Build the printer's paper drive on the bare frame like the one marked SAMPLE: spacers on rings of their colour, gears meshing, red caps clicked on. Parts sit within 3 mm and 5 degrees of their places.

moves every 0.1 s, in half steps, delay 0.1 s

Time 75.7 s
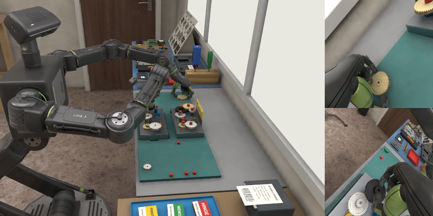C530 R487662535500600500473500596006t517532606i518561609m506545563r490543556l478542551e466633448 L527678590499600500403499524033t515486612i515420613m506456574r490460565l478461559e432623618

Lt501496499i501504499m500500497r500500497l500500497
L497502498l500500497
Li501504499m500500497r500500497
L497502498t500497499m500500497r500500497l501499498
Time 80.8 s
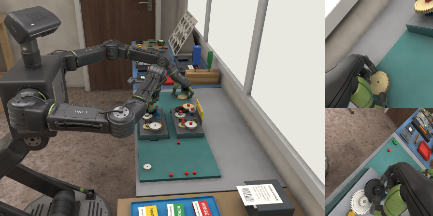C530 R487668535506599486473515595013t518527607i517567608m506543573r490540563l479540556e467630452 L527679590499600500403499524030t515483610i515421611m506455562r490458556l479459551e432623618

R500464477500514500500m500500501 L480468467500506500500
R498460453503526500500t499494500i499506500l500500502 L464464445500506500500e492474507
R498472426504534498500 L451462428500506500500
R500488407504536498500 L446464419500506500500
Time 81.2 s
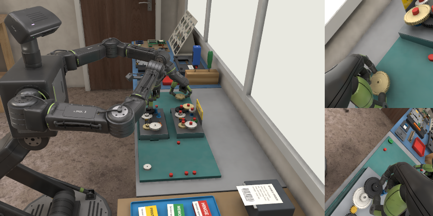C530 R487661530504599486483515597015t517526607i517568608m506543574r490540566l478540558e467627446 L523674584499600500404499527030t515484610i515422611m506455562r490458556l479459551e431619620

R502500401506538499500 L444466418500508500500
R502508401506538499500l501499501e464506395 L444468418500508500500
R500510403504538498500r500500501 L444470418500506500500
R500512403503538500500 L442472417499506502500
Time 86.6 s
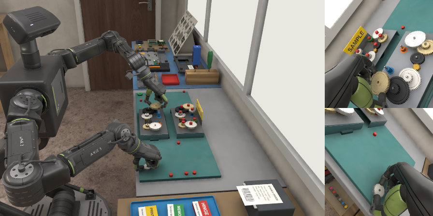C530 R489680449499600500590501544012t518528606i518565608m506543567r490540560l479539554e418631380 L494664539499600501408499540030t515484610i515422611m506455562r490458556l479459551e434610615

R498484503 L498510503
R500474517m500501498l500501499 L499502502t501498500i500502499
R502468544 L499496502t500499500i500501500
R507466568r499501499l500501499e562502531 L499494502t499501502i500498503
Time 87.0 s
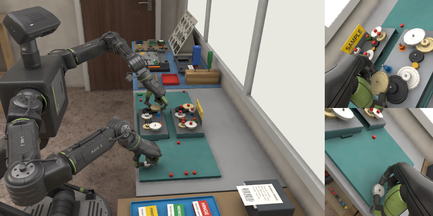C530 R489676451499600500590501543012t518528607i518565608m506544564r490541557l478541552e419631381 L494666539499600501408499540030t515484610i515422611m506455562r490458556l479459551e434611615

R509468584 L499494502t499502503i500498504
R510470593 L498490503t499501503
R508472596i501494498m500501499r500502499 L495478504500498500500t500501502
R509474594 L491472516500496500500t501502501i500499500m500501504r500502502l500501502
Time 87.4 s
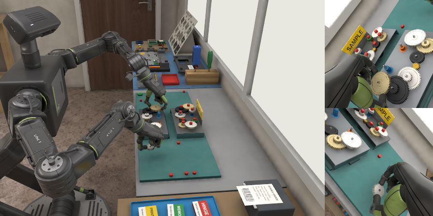C530 R492670469499600500590501544012t518528607i518565608m506544564r490542557l478541552e434632389 L494665539499600501408499540033t514486613i515420615m506455562r490458556l479459551e434611615

R511476596 L480472543500494500500t501503501i500498500m500501506r500502506l500502505
R510478597e571492578 L472480571500494500500t502494494i501507493m500501511r500502510l500502508e447494550
R508478599 L464494591500494500500t500499499i500501500e432506561
R510480597 L461508598500494500500t500501497i500499498e423518562
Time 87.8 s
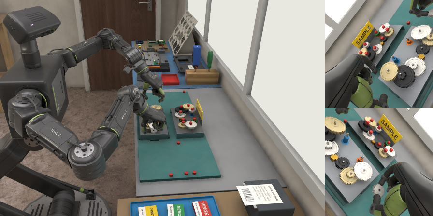C530 R494666490499600500590501544013t518528607i518565608m506545563r490543556l478541551e450632405 L490660550499600501407499536029t516484611i516423612m506456571r490460564l478461557e427609621

R510484597 L460516600500494500500t500495496i500501496e416522559
R511484596 L461520598500492500500t500497498i500499499
R509486594 L461522596500492500500t500498500i500502500m500500499r500500499l501500499
R510488590 L462526594500494500500t501499498i501503498m500500501r499500500l501500500
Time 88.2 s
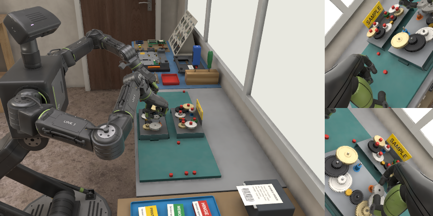C530 R497663511499600500590501544013t518528607i518565608m506545563r490543556l478541551e461630424 L481664571500600500405500531027t516481608i516422611m506456574r490460566l478461559e409614634

R507494578 L462530594500494500500t501499498i501503497
R506500559 L464534588502494501500i500501497m500500501l500500501
R504506535 L470532573502492501500t500498499i500501499
R502506517 L479528552i501504499m500500499r501500499l500500499
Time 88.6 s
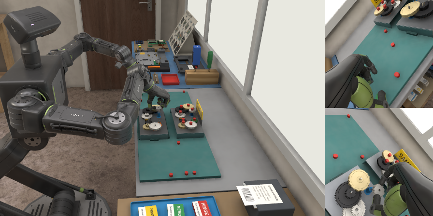C530 R498662527499600500590501544013t518528607i518565608m506545563r490543556l478541551e466629441 L473671591500600500404500527025t517481607i516424608m506456575r489460566l479461559e390620641

L487522530500496500500t500501500i500502500r501500500l501500500
R498500499 L492514514t500501500i500501500
L496506505t500500501i500501500l500500501
Lt500499500
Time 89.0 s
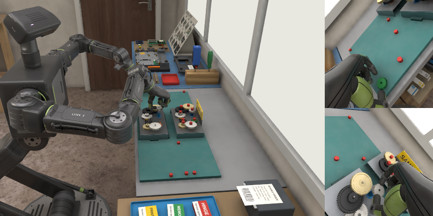C530 R499663528499600500590501544013t518528607i518565608m506545563r490543556l478541551e466630443 L471676597499600500403500524024t516480606i517427608m506456574r490460566l479461559e382623642

Lt500497499i501504499m500500498r500499498l500500498
Lt500499499i500501500m500500501r499500500l501500500
Lt500496499i500503499m500500499r500500499l500500499
Lt500500501i499499501m500500501r500500501l500500501
R499498494 L499496494
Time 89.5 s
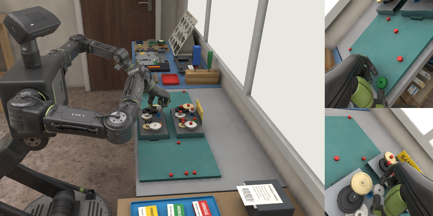C530 R498663529499600500590501544013t518528607i518565608m506545563r490543556l478541551e466630443 L471676598499600500403499524020t516478606i517430607m506456574r490460565l479461559e382623642

Li500498501
hold
hold
R498498496t500504499i501493497 L498500499
R498500496t500504498i501492496 L498504499
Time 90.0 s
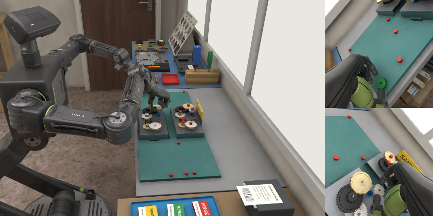C530 R499663528499600500590501544013t518528607i518565608m506545563r490543556l478541551e466630442 L471676597499600500403499524020t516478607i517428608m506456574r490460566l479461559e383623642

R498502496t500505498 L498510499
R498504499 L498512496
R498506499e500498500 L498510496
R498508499e500498500 L498504499
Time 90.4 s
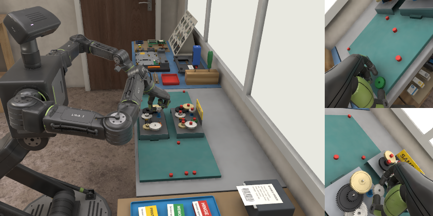C530 R499664528499600500590501544013t518528607i517565608m506545563r490543556l478541551e466630442 L471678597499600500403499524020t516478607i517428608m506456574r490460566l479461559e383623642

Rt500503498i501494497 L498500499
Rt500501499i501496498m500499501r500500501
Rm500499502r500499502l501500501
Rt499501499m500499503l501499502 Lt501495500i500505500
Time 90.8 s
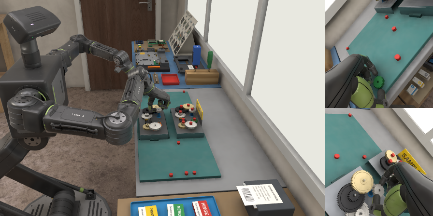C530 R499665528499600500590501544013t518527607i517565608m506545563r490543556l478541551e466630442 L471679597499600500403499524020t516478607i517428608m506456574r490460566l479461559e383623642

Rr500499502
Li501505500
Li501505500
Lt500499500i501505500
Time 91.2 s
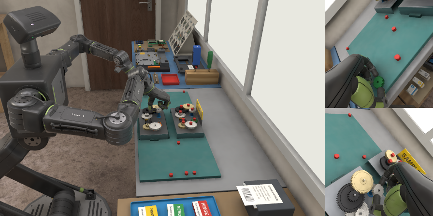C530 R499665528499600500590501544012t518527607i518565608m506544566r490542559l479540553e466630442 L471679597499600500403499524014t517474607i517433608m506456574r490460566l479461559e383623642

Lt500498500i500505500
Lt500501499i500501499
Lt500498498i500502498m500500499r500500498l500500499
Lt500497498i500503498m500500497r500500497l501500497
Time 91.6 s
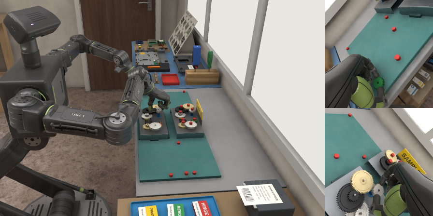C530 R499665528499600500590501544012t518527607i518565608m506544566r490542559l479540553e466630442 L471679597499600500403499524012t517473607i518437608m506456574r490460566l479461559e383623642

Lt501495498i501505498
Lt500496499m500500497r500500497l501499497
Lt500497499m500500497r500500497l501500498
Lt499499500i500504499m500500497l500500498
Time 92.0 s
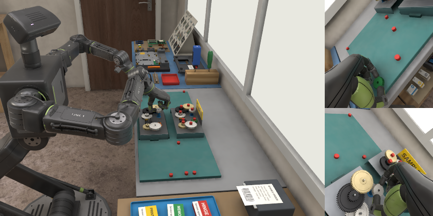C530 R499665528499600500590501544012t518527607i518565608m506544566r490542559l479540553e466630442 L471679597499600500403499524010t518472606i518436608m506456571r490460563l479461556e383623642

R500500497 Lt499499499m500500497r500499497l500500498
R500506497
R498512499 Li501504498l500499499
R498514499t499502499m500500501
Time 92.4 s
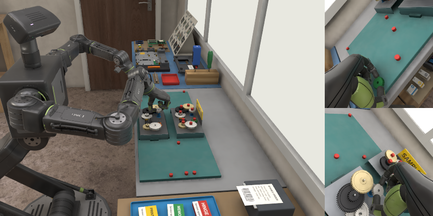C530 R499666528499600500590501544012t518527607i518565608m506544566r490542559l479540553e466630442 L471679597499600500403499524010t517472607i518436608m506456567r491459559l479460554e383623642

R500514497m500500501
R500512497499500502500t500500501i500498499m500500499 L501488498
Rt500498501i500501500m500500499 L503474492500504500500
Rt500496501i500503500 L508462469500506500500
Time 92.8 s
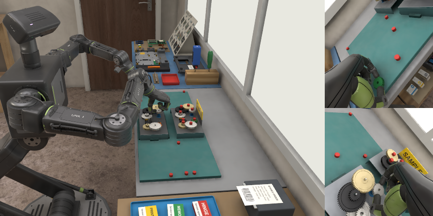C530 R498667528499600500590501544012t518528606i518565608m506544566r490542559l479540553e466631442 L471678597499600500403499524011t517472607i518436608m506456567r491459559l479460553e383623642

R500502497t500494502i500504500 L515458446502508501500
R500488493t500496500 L522460424502510501500e565474486
R500478483500498500500t499499500i499503500m500500504r500500502l500500502 L526464412501510498500e573472482
R502478457500496500500t499501499m500500506l500499504 L527468408501510498500e578472476
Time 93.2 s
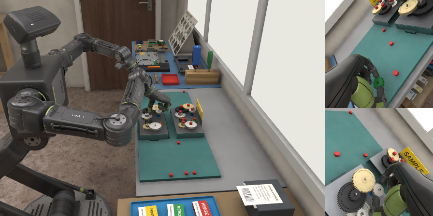C530 R499667528499600500590501544019t518522607i518569608m506544566r490542559l479540553e466631442 L474671587499600500404499530011t517472607i518436608m506456567r491459559l479460553e392620640

R507484428501494498500t500506500i500496500m500500508r500498507l500499506 L526474405500510500500
R509494404500494500500t499502499i500498499 L528476403500510500500
R512500394500494500500t500503499i501496499m500500501r500499503l500500501 L526480405498508499500
R512504391500494500500t499499500i500499500m500500501r500500501l500500501e460500407 L526482405498508499500
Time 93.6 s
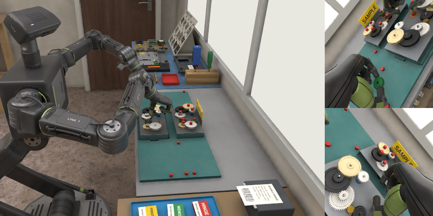C530 R501664514499600500588501547015t517526607i517568608m506544573r490540565l478539559e463631429 L481665567499600501407499537011t517472607i518436608m506456567r491459559l479460553e409614634

R512506391500494500500t500501499i500497499m500500499r500500499l501500499 L528484406500510500500
R512506391500496500500t500499500i500499500m500500501r500500501l501500501 L528484406500510500500e574476438
R512508391500496500500t501502499i501497499m500500499r500500499l501500499 L526488405500510500500e569478434
R512510394500494500500t500500501i500500501m500500501r500500501l500500501 L526490405500510497500e564486431
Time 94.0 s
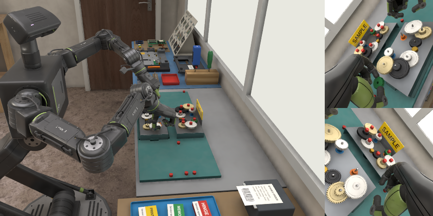C530 R504666490499600500586501550013t517526606i518566607m506544573r490540565l479539559e453632409 L488662547499600501410499543011t517472607i518436608m506456567r491459559l479460553e426610622

R512512394500494500500t500503500i500498500m500500499r500500499l500500499 L528492406500510497500e560494430
R512512394500494500500t500500501i500500501m500500501r500500501l500500501 L528496406498508499500e556496425
R512514394t500501500i499501500 L527500408498508499500e552498421
R512518394500496500500 L523506422500510500500t500498499i500505498m500500499
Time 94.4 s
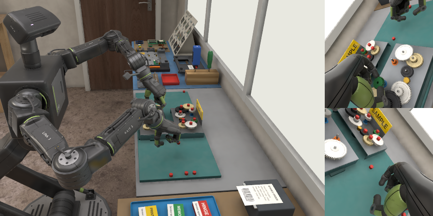C530 R507669467499600500584501554011t517528606i518564607m506544573r490540565l479539559e441632395 L494661526499600501413499549011t517472607i518436608m506456567r491459559l479460553e440607607

R511518398500494500500i500501500 L518508439498510499500t501497499i501506498m500499498r499499499l500499499
R509518414500494500500 L510512463498506499500t500496498i501506497r499499498
R508518433500494500500 L505514484t500498499i501504498
R504516455 L501508496500502497500t499499499r500499500
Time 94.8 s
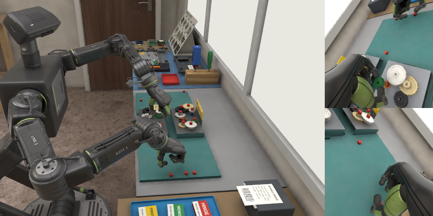C530 R510673445499600500582501557012t517528606i518566608m506544574r490540566l479539560e430632387 L499663512499600501416499555011t518472607i518437608m506455565r490458558l478459553e447609595

R502512474 Lm500501501r500500501l500501501
hold
R498500499 Lr500501501
hold
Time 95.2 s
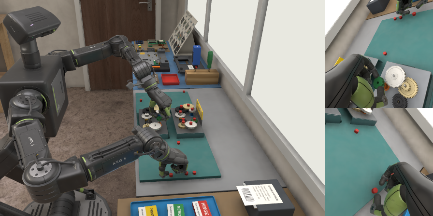C530 R511676438499600500581501558012t517528606i518566608m506544574r490540566l479539560e428633386 L499664511500600501417500555011t517472607i518437608m506456566r490458558l478459553e447610594

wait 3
R499496504 L498498503
R498496506 L498498506
L498498506
hold
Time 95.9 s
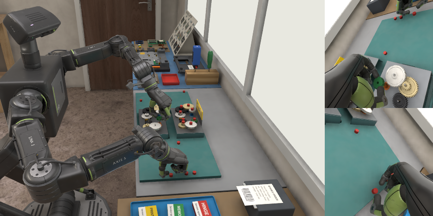C530 R511676438499600500581501558012t517528606i518566608m506544574r490540566l479539560e428633386 L499664512500600501417500555010t517472607i518437608m506456566r490459559l478460553e447610595

hold
R498502503 L497500500
R498506503 L497502500
R498510503 L499504502
R498512503 L499506502
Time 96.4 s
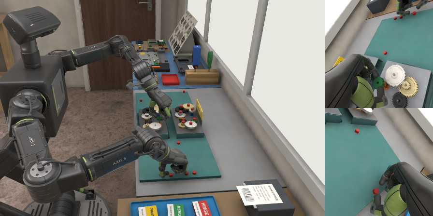C530 R511677439499600500581501558012t517528606i518566608m506544574r490540566l479539560e428633386 L499665512500600501417500555010t517472607i518437608m506456566r490459559l478460553e447610595

R499510502 L499506502
R499506502 L497506500
L498504503
L498500503
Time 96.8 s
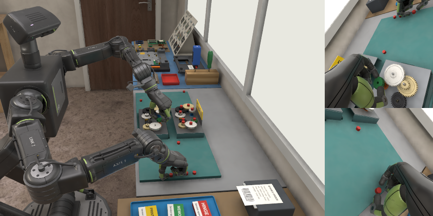C530 R511680439499600500581501558012t517528606i518566608m506544574r490540566l479539560e428634386 L499667512500600501417500555010t517472607i518437608m506456566r490459559l478460553e447611595

hold
Rt500505500i500495500
hold
Ri500495500
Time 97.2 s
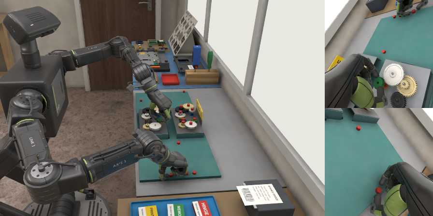C530 R511680439499600500581501558010t517529606i518565608m506544574r490540566l479539560e428634386 L499667512500600501417500555011t517472607i518436608m506456566r490459559l478460553e447611595

R497498500i501495500
Ri500495500
Rt500501500i500495500
Rt500499500i500499500
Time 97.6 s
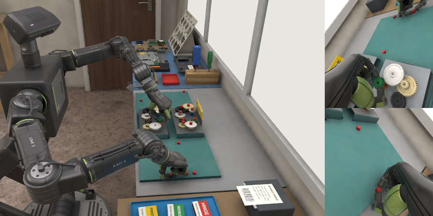C530 R510680439499600500581501558003t517533606i518559608m506544574r490540566l479539560e428634386 L499667512500600501417500555011t517472607i518436608m506456566r490459559l478460553e447611595

Rt501501499i501498498m500500499r500500499l500500499
Rt501504498i501496497m500500497r500500497l500500497
Rt501505497i501495497l501500497
Rt501506498i501494498m500500497r500500497
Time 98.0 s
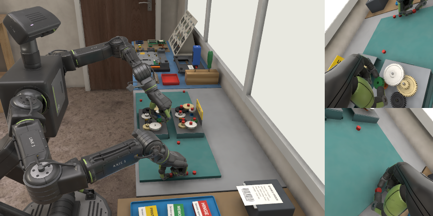C530 R510680439499600500581501558003t517533606i519557608m506544574r490540566l479539559e428634386 L499667512500600501417500555011t517472607i518436608m506456566r490459559l478460553e447611595

Rm500500497r500500497l501501497
Rm500500497
Rt500505498i501494497m500500497r500500497
Rm500500497r500500497l500500498
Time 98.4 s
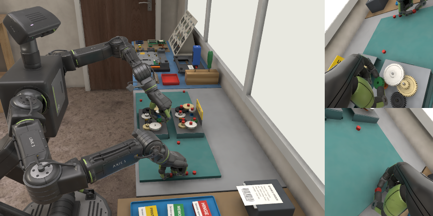C530 R510680439499600500581501558001t518534606i519557608m507544569r490540561l479540555e428634386 L499667512500600501417500555011t517472607i518436608m506456566r490459559l478460553e447611595

hold
Rm500500497r500501497l500500498 L499506502
L499512502
L497512500
